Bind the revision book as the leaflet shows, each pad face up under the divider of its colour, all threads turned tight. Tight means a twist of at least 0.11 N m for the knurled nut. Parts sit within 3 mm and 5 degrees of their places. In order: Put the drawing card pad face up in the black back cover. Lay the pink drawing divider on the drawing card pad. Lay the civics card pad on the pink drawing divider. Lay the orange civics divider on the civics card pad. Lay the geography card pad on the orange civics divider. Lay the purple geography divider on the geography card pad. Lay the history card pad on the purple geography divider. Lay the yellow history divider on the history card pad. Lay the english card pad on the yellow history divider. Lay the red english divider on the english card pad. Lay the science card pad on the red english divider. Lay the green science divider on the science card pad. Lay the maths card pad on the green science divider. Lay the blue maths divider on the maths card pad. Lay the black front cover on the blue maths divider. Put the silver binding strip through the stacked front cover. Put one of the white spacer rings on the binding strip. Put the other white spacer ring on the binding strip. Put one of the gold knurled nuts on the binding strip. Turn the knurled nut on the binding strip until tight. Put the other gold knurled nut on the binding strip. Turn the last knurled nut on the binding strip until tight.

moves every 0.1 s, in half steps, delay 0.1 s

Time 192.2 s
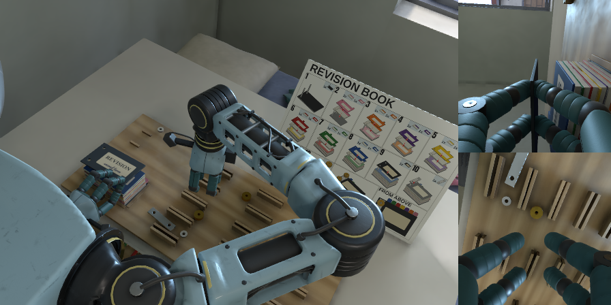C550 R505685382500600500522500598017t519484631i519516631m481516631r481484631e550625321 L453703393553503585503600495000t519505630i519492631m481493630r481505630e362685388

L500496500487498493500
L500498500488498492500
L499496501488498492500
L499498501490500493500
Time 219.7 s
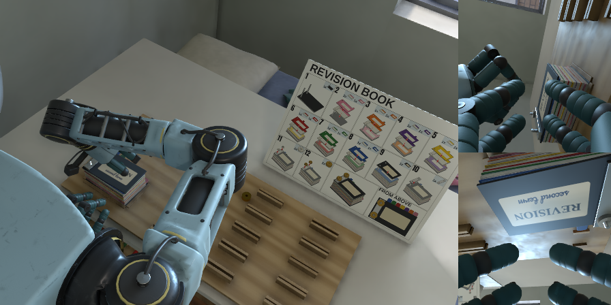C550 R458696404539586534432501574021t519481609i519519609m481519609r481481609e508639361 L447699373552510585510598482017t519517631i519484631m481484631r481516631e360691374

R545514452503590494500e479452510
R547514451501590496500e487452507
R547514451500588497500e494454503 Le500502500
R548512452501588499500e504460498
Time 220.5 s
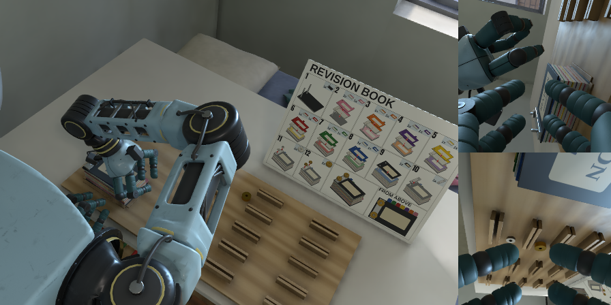C550 R474701387552584484531500595021t519481609i519519609m481519609r481481609e508627362 L447699373552510585510598482017t519517631i519484631m481484631r481516631e360691374

R548514452500588500500
R548514452500588500500
R550514451497586500500
R551512452497586500500
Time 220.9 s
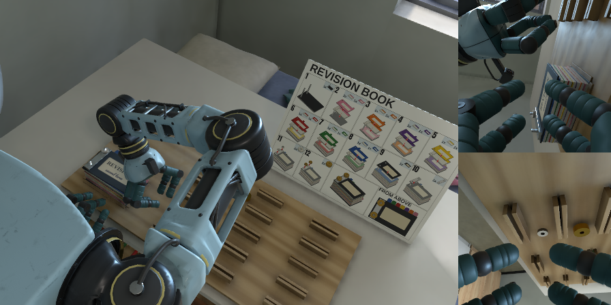C550 R482704378537584460574499567021t519481609i519519609m481519609r481481609e518627357 L447699373552510585510598482017t519517631i519484631m481484631r481516631e359691374

R550514451499584501500e578508444
R550514451500584500500e582510434
R541520457500574500500e570520435
R532528467500556500500e551524449 Le500500500
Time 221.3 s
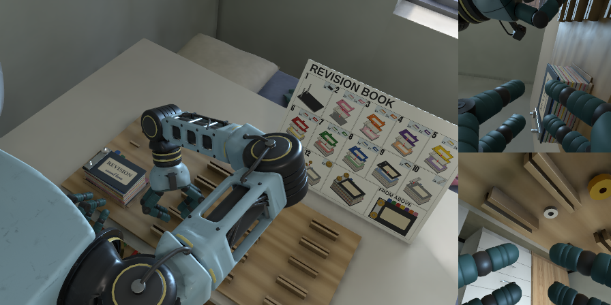C550 R490706370512584447598500522021t519481609i519519609m481519609r481481609e532629348 L447699373552510585510598482017t519517631i519484631m481484631r481516631e359691374

R519528480499534499500
hold
R500506497
R499500499500500500500
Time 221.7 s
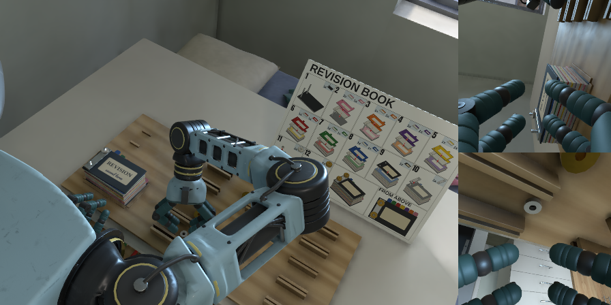C550 R494710365498584445600500495021t519481609i519519609m481519609r481481609e539632341 L447699373552510585510598482017t519517631i519484631m481484631r481516631e359691374

hold
hold
R499518499
R497538500501500501500
R496550499
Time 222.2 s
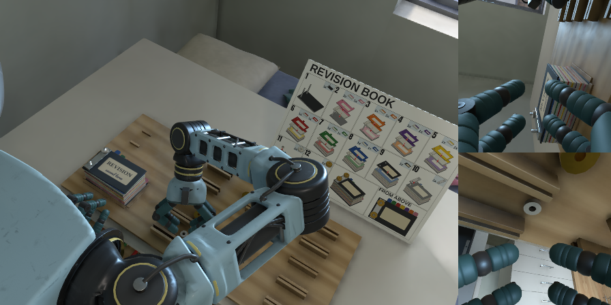C550 R494711365498584445600500495021t519481609i519519609m481519609r481481609e538633341 L447699373552510585510598482017t519517631i519484631m481484631r481516631e359691374

R499548499
R500536497
R500524497
R499514499
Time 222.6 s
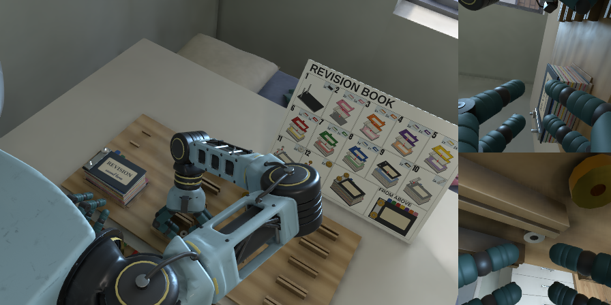C550 R494719365497584445600500495021t519481609i519519609m481519609r481481609e537638342 L447699373552510585510598482017t519517631i519484631m481484631r481516631e359691374

hold
hold
hold
Rt500505500i500495500m500495500r500504500
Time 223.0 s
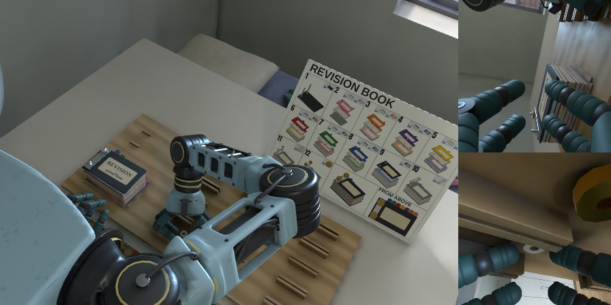C550 R494721365497584446600500495021t519481609i519519609m481519609r481481609e537638342 L447699373552510585510598482017t519517631i519484631m481484631r481516631e359691374

hold
Rt500505500r500504500
Rt500505500i500495500m500495500r500504500
Rt500505500i500495500m500495500r500504500
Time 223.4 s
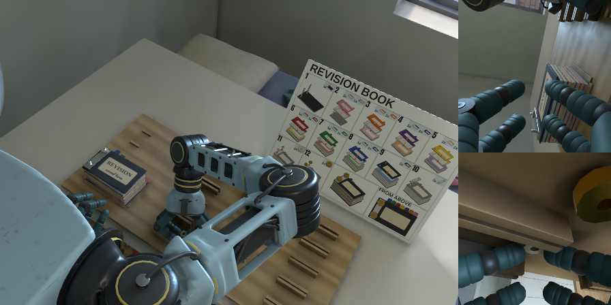C550 R494721365497584446600500495012t519486609i519514609m481514609r481485608e537638342 L447699373552510585510598482017t519517631i519484631m481484631r481516631e359691374

Rt500503500r500504500
Rt500499500i500501500m500495500r500504500
Rm500495501r500504501
Rr500504501
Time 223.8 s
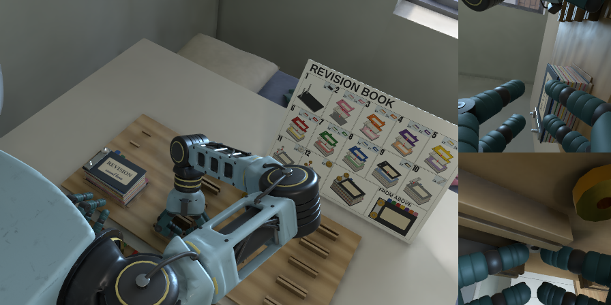C550 R494721365497584446600500495008t519488609i519512609m481509609r481490608e537638342 L447699373552510585510598482017t519517631i519484631m481484631r481516631e359691374

Rm500496500r500505500
Rm500499500r500501500
Rt500502498i500497498m500497497r500502497
Rt500503498i500495497m500496496r500503496
Rr500503497
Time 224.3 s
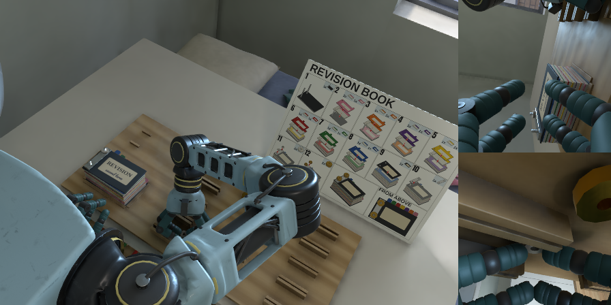C550 R494721365497584446600500495009t519488609i519513609m481506610r481492609e537638342 L447699373552510585510598482017t519517631i519484631m481484631r481516631e359691374

R499496499i500497499
R499488499r500503498
R499476499
R497466500
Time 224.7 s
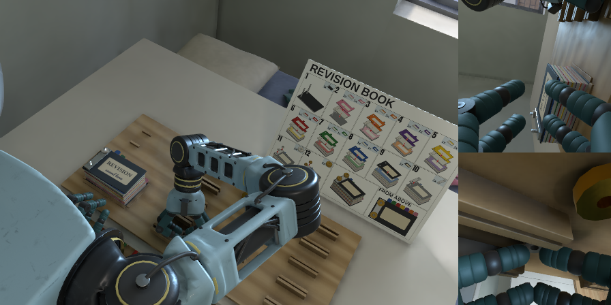C550 R494721365497584446600500495006t519489608i519511608m481505608r481493608e537638342 L447699373552510585510598482017t519517631i519484631m481484631r481516631e359691374

R483454512t500502499i500497498
R458446532
R434446555e449482551
R413454572e425490567 Le500500500
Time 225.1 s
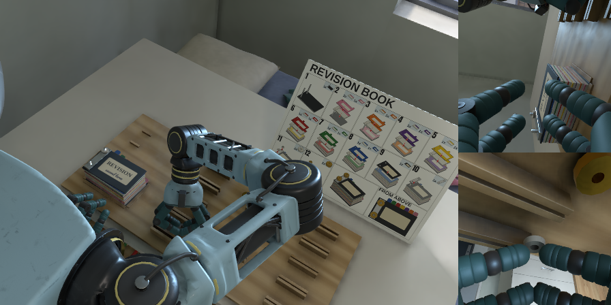C550 R491714368497584446600501495006t519489608i519511608m481505608r481493608e536635343 L447699373552510585510598482017t519517631i519484631m481484631r481516631e359691374

R402464577500494500500e408500570
R400472576500482500500t500503499i500496498m500496497r500504498e391506571 Le500506500
R413476566500464500500i500495497m500495497r500505497e386504562
R432484548500442500500t500504498i500494496m500494496r500506496e391500551 Le500506503
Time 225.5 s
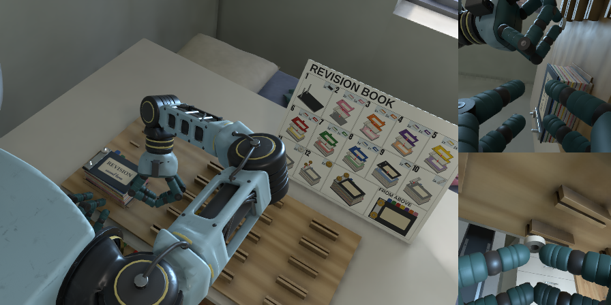C550 R476706381499584445600500499006t519489608i519511608m481505608r481493608e522634355 L447699373552510585510598482017t519517631i519484631m481484631r481516631e360690374

R449486534501426501500t500504497i500493495m500493495r500507495e401494538
R460490525503418500500t500505496i500492494m500492494 Le500506503
R464490524503416500500r500508494
R464492524503416500500t500506496i500491494m500492494
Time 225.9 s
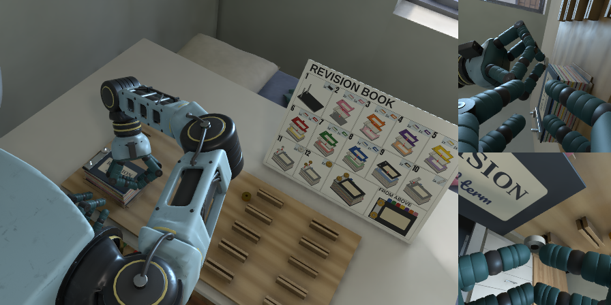C550 R466704389520583449593501537006t519489608i519511608m481505608r481493608e504634363 L447699373552510585510598482017t519517631i519484631m481484631r481516631e360690374

R464490524500416500500e428484512
R464490524501416499500
R464490521501416499500
R465490519501416501500
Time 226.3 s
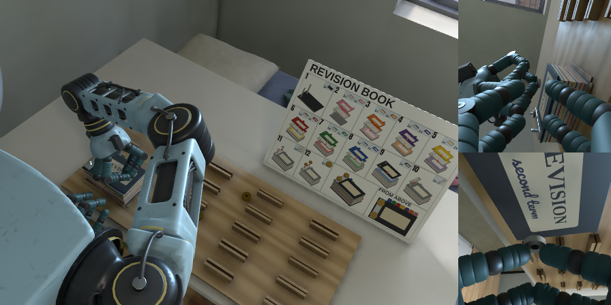C550 R460702394542584465563500577006t519489608i519511608m481504608r481494608e492632365 L447699373552510585510598482017t519517631i519484631m481484631r481516631e360691374

R467490521500416500500
R468490522500416500500
R467490521501416499500
R467490521501416501500
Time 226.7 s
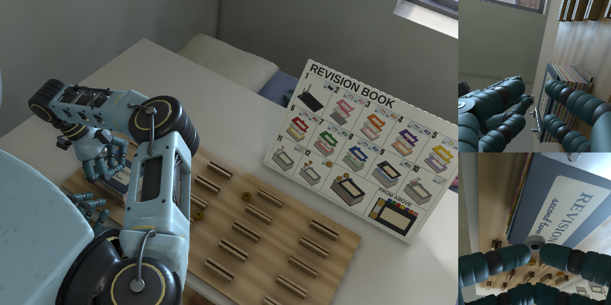C550 R454701398554584490517501599006t519490608i519511609m481504608r481494608e486629365 L447699373552510585510598482017t519517631i519484631m481484631r481516631e360691374

R467490521501416501500
R469490521501416501500e511482500
R469488521500416500500e523492499
R471488522500418500500e528494499
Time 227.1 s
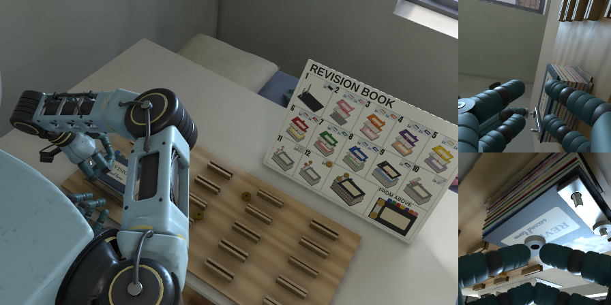C550 R448699403552584518467500594006t519490608i519511609m481504608r481494608e485625365 L447699373552510585510598482017t519517631i519484631m481484631r481516631e360691374

R471488522500418500500e537502499
R471490522501418501500e541498498
R471492522501416501500
R472492523501418501500
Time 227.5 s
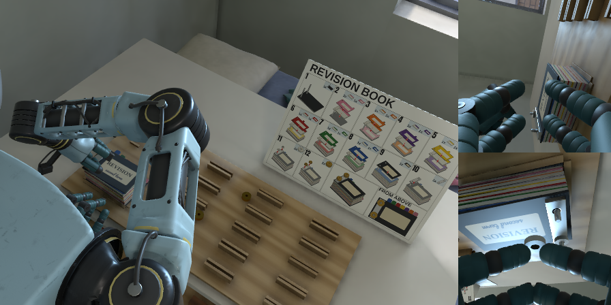C550 R443697408537584541425500567006t519490608i519511609m481504608r481494608e491624365 L447699373552510585510598482017t519517631i519484631m481484631r481516631e360691374

R475500520500428500500
R481512515500446500500
R490518507500466500500
R496514502
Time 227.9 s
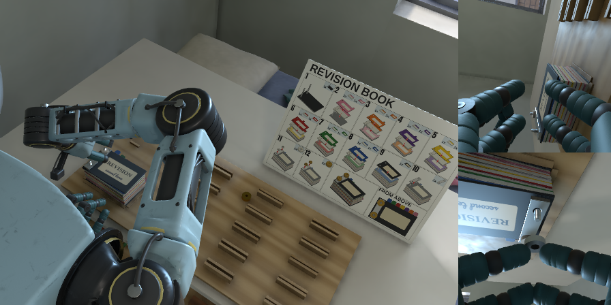C550 R438697412516584552404500528006t519490608i519511609m481504608r481494608e497623364 L447699373552510585510598482017t519517631i519484631m481484631r481516631e360691374

Rt500504498i500492494m500493496r500507496
Rt500502499i500495496m500496498r500504498
Ri500496497m500497498r500503498
Rt500502499
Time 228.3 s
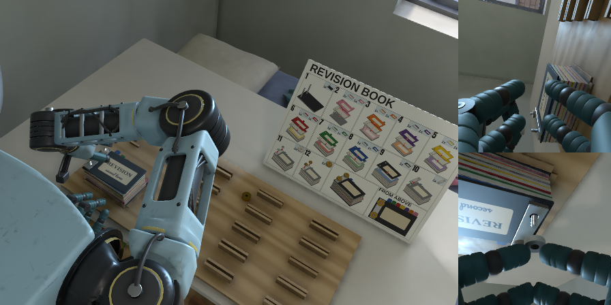C550 R437699413512584553402500521006t519489608i519511608m481505609r481493608e498624364 L447699373552510585510598482017t519517631i519484631m481484631r481516631e360691374

R501502499
R500510497
R500516497
R500516497
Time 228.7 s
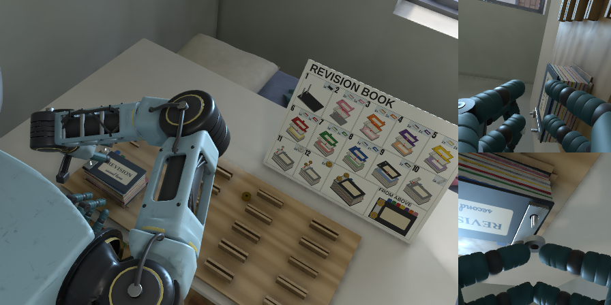C550 R437700413512584553402500521006t519489609i519511608m481505609r481493608e498624364 L447699373552510585510598482017t519517631i519484631m481484631r481516631e360691374

R500514497
R501512499
R501514499
R501516496
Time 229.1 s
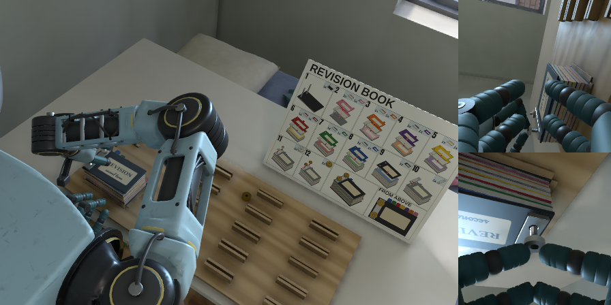C550 R437703413512584553402500522006t519489609i519511608m481505609r481493608e498626364 L447699373552510585510598482017t519517631i519484631m481484631r481516631e360691374

R500514497
R500510497
hold
hold
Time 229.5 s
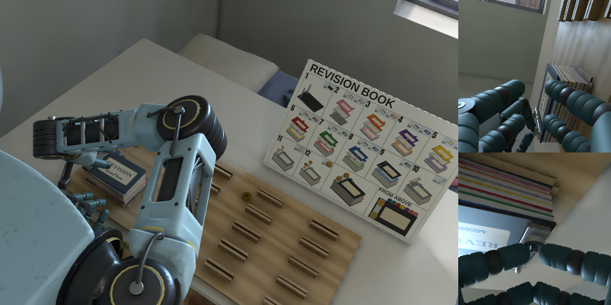C550 R437705413512584553402500522006t519489609i519511608m481505609r481493608e497627364 L447699373552510585510598482017t519517631i519484631m481484631r481516631e360691374

hold
Ri500497498m500497498r500503498
R501498499t500501499i500499499m500499499r500501499
Rt500499500i500501500m500501500r500499500
Rt500496500i500503500m500503500r500497500
Rt500494500i500506500m500505500r500495500
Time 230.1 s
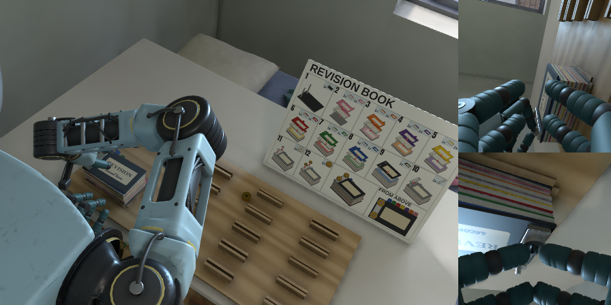C550 R437706413512584553402500521006t519489609i519511608m481506609r481492609e497627364 L447699373552510585510598482017t519517631i519484631m481484631r481516631e360691374

Rt500493500i500507500m500512500r500490500
Ri500505501m500511500
hold
hold
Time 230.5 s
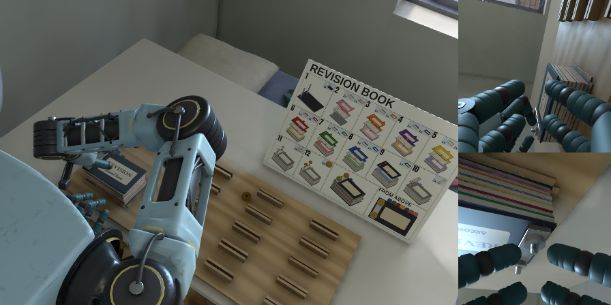C550 R437706413512584553402500521019t519482609i519517608m481515609r481484609e497627364 L447699373552510585510598482017t519517631i519484631m481484631r481516631e360691374

Rm500502500
R500496497i500501500r500499500
R500480497
R500460497
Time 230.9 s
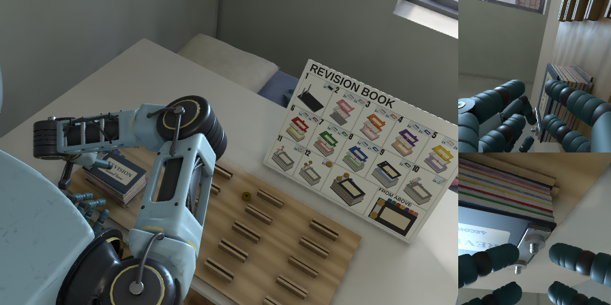C550 R437705413512584553402500521021t519481609i519519609m481519609r481481609e497627364 L447699373552510585510598482017t519517631i519484631m481484631r481516631e360691374

R501436499e510464496
R501422496e513452493
R501426499e513458493
R500442497
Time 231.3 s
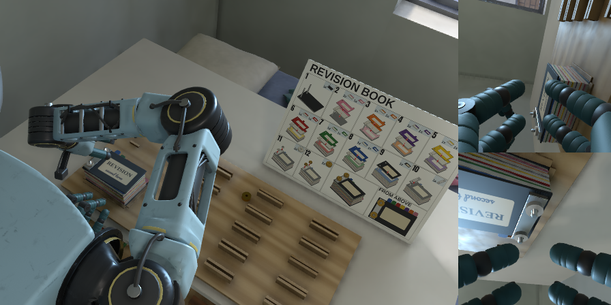C550 R437695413512584554402500521022t519481609i519519609m481519609r481481609e499622364 L447699373552510585510598482017t519517631i519484631m481484631r481516631e360691374

R501466499
hold
hold
hold
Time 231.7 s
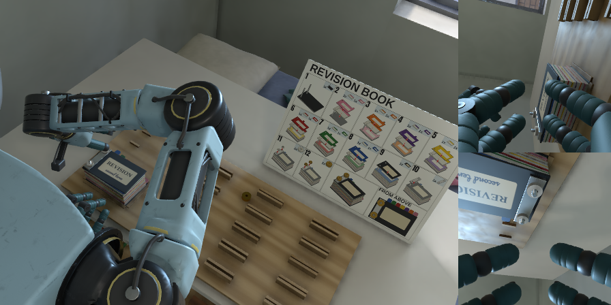C550 R437689413512584553402500521022t519481609i519519609m481519609r481481609e500618363 L447699373552510585510598482017t519517631i519484631m481484631r481516631e360691374

Rt500500501
Rt500495507i500505507m500505507r500495507
Rt500481518i500520518m500520518r500480518
Rt500466521i500536522m500536522r500464522
Rt500461514i500537516m500538516r500462516
Rt500473506i500531506m500531506r500469506
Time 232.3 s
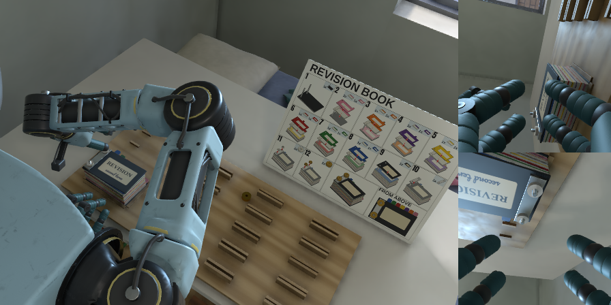C550 R437689413512584553402500521070t519456629i519542629m481542629r481458629e500618363 L447699373552510585510598482017t519517631i519484631m481484631r481516631e360691374

hold
Rt500494499
hold
R503498497t500504499i500494500m500494500r500506500
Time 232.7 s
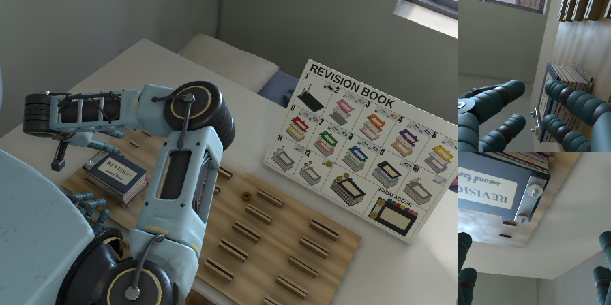C550 R437689413512584553402500521112t519435631i519566631m481566631r481434631e500618363 L447699373552510585510598482017t519517631i519484631m481484631r481516631e360691374

R520498491500506500500t500512500i500488500m500488500r500512500
R542500482500516500500t500512500i500488500r500512500
R571502468500526500500t500512500i500489500m500489500r500511500
R594502459500534500500t500512500i500489500m500489500r500511500
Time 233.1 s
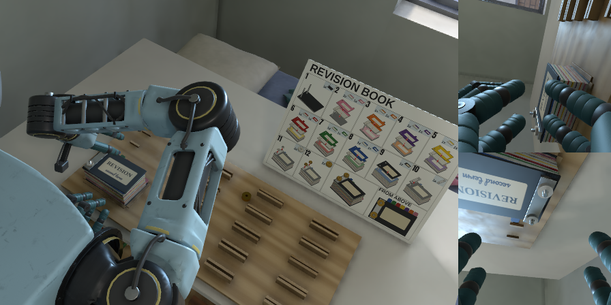C550 R441689411515584553404500527093t519446631i519555631m481555631r481445631e502618362 L447699373552510585510598482017t519517631i519484631m481484631r481516631e360691374

R611502453500540500500t500512500i500489500m500489500r500511500e566488474
R615504452500542500500t500512500i500489500m500489500r500511500e567486470
R616504450500544500500t500512500i500489500m500489500r500511500
R618504452499544499500t500512500i500489500m500489500r500511500
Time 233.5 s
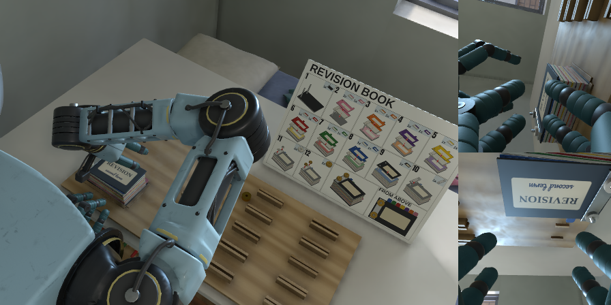C550 R460689403525584549412499548066t519460631i519543631m481543631r481457631e513616358 L447699373552510585510598482017t519517631i519484631m481484631r481516631e360691374

R618504452499544499500t500512500i500489500m500489500r500512500
R618504452499544499500t500505500i500488500m500488500r500512500
R618504452499544499500t500505500i500489500m500489500r500510500e565494449
R615504452499544499500t500503500i500494500m500494500r500506500e562494446
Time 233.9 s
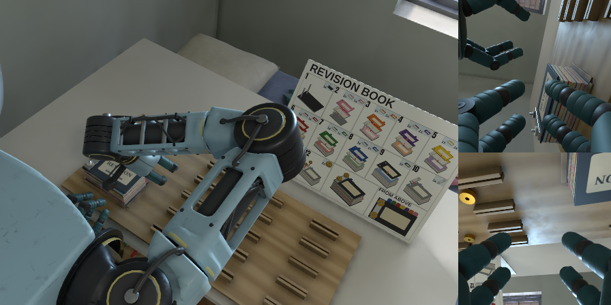C550 R481690395537584540427499568042t519472631i519530632m481530632r481470631e526615351 L447699373552510585510598482017t519517631i519484631m481484631r481516631e360691374

R613512453499542499500t500504499i500496499m500496499r500504499e558500445
R605524456499540499500t500509498i500489497m500489497r500512497e551510449
R580552465499530499500t500501500i500499500m500498500r500501500e535524469
R552572477499520499500
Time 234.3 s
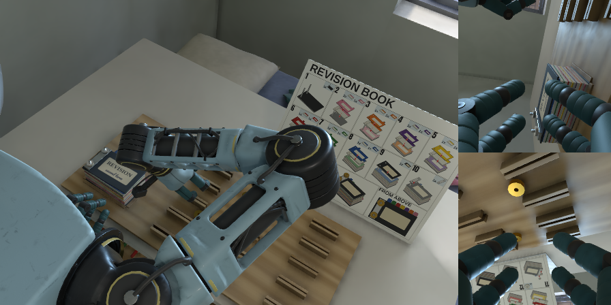C550 R500693387545584530446499584027t519479630i519522630m481522630r481479630e537615341 L447699373552510585510598482017t519517631i519484631m481484631r481516631e360691374

R525574488t500496501i500504501m500504501
R508560494
R501536496501502499500
hold
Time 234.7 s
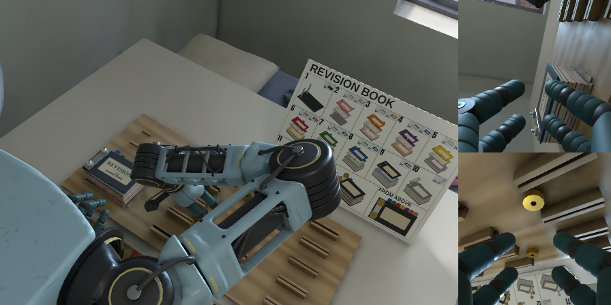C550 R505705385547584527451500587033t519476631i519525631m481524631r481476631e539621340 L447699373552510585510598482017t519517631i519484631m481484631r481516631e360691374

hold
hold
R499518499499500501500
R499536499
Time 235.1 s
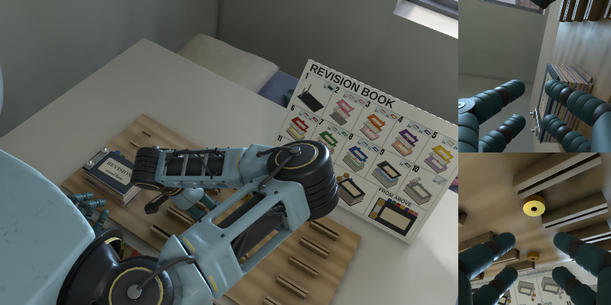C550 R505706385548584527451500587033t519475631i519525631m481525631r481475631e538623341 L447699373552510585510598482017t519517631i519484631m481484631r481516631e360691374

R499548499
R499546499
R497536497
R499524499
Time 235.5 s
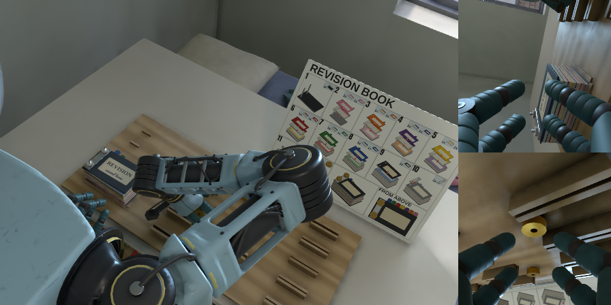C550 R505714385548584526451500587033t519475631i519525631m481525631r481475631e537627342 L447699373552510585510598482017t519517631i519484631m481484631r481516631e360691374

R499514499
hold
hold
hold
